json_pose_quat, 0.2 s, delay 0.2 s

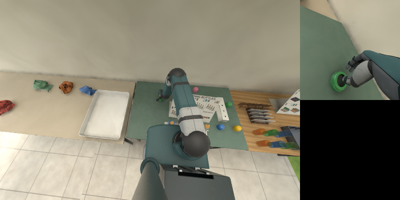R 591 103 44, 5 -13 -99, 94 35 0, 24, tips 15 28 124, 24 66 125, 6 67 125. Base. Camera 4 179 1037, 46 4 -88, 9 -100 0
{"arm": {"position": [0.591, 0.103, 0.044], "rotation": [0.058, 0.567, 0.820, -0.039], "gripper": 0.024, "thumb": [0.015, 0.028, 0.124], "index": [0.024, 0.066, 0.125], "middle": [0.006, 0.067, 0.125]}, "base": [0.000, 0.000, 0.000]}

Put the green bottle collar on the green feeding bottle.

{"arm": {"position": [0.570, 0.094, 0.047], "rotation": [0.002, 0.651, 0.759, 0.002], "gripper": 0.061, "thumb": [0.015, 0.009, 0.124], "index": [0.024, 0.084, 0.125], "middle": [0.006, 0.085, 0.125]}}
